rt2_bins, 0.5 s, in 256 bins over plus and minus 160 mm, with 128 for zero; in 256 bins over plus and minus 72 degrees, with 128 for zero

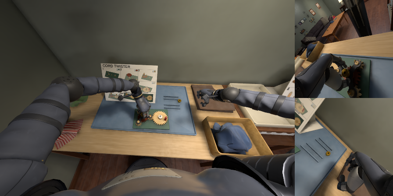R 469 -409 144, 0 0 -100, 100 0 0, 18, tips 17 24 106, 17 70 108, 6 43 74, -10 40 66, -21 39 60. L 454 -13 77, 0 1 -100, 84 54 1, 34, tips 15 -23 124, 24 -72 125, 6 -72 125, -10 -41 62, -22 -40 55. Camera 124 -8 691, 60 -7 -79, -12 -99 0

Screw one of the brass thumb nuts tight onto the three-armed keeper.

0 128 128 128 128 128 128 206 128 128 128 128 128 128 128 128 128 128 128 128 128 128 128 127 127 128 128 128 218 165 128 128 128 128 128 128 128 128 128 128 128 131 129 128 130
